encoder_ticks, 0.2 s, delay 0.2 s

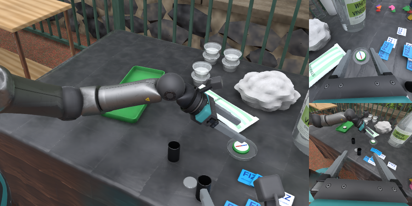R joints 42 34 -18 102 -86 84 -36, 444 -56 224, 15 85 -50, 98 -19 -3, 80. L joints 32 36 -22 90 -141 53 6, 605 233 81, 79 -19 -59, -23 -97 1, 59. Torso joints 124. Camera 260 -326 647, 16 77 -61, 98 -20 0
2527,2434,1848,3212,1066,3005,1640,80,2410,2457,1795,3070,441,2656,2120,59,124

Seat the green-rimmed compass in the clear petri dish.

2527,2434,1848,3212,1066,3005,1641,80,2362,2531,1842,3217,470,2728,2174,80,124
